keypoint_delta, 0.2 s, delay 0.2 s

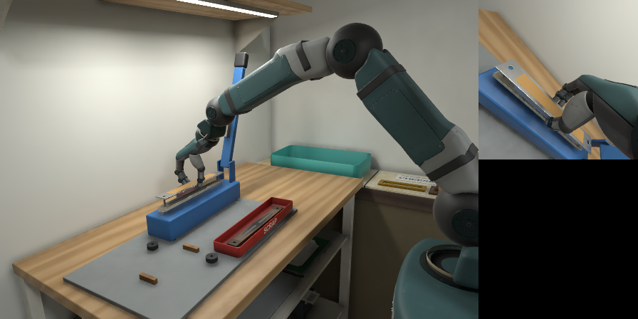R -145 315 931, 5 100 8, -85 0 53, 32, tips 15 23 124, 24 70 125, 7 70 125. Base. Camera 435, -1 26 97, 100 4 0

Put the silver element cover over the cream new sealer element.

R499508499488499508513499493t501509498i499496499m500496499 B500500500
